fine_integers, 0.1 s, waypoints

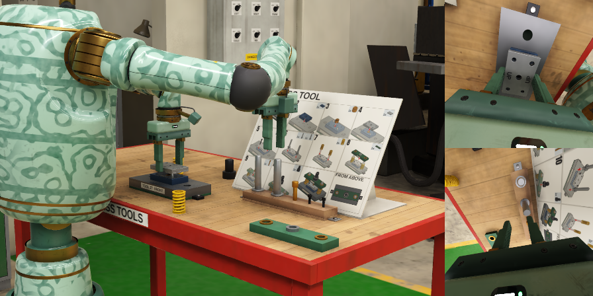R 479 -249 157, -2 0 -100, 96 26 -1, 34. L 325 20 70, 0 0 -100, -97 -26 0, 56. Base. Camera -397 -1616 439, 47 87 -18, 88 -47 0
47923,-24879,15675,-18981,-24860,129,3368,32494,2034,6996,24888,-19157,-42,5589,0,0,0

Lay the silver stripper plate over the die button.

47843,-24858,15701,-19167,-24755,222,3368,32452,2073,6754,24988,-19020,-10,4561,-22,3,4
